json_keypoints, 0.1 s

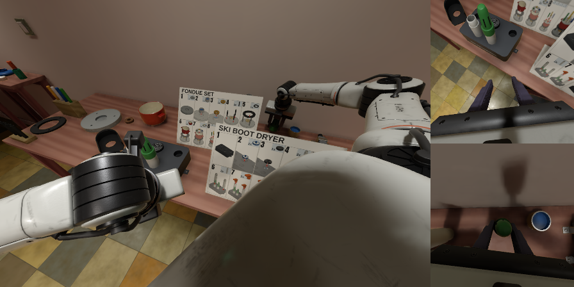R 386 -732 39, 11 -31 -94, -94 -34 0, 45. L 359 -63 172, 39 -15 -91, -35 -94 0, 54. Base. Head -42 45. Camera 131 -55 547, 52 -47 -71, -67 -74 0
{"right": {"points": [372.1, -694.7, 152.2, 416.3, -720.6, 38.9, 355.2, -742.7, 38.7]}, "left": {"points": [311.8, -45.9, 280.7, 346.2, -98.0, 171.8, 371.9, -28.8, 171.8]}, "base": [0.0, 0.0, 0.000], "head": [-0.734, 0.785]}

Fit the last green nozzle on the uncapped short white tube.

{"right": {"points": [371.5, -694.1, 202.3, 410.9, -720.0, 89.2, 364.6, -739.7, 88.7]}, "left": {"points": [311.6, -45.7, 280.7, 346.1, -97.9, 171.9, 371.8, -28.7, 171.9]}, "head": [-0.733, 0.785]}
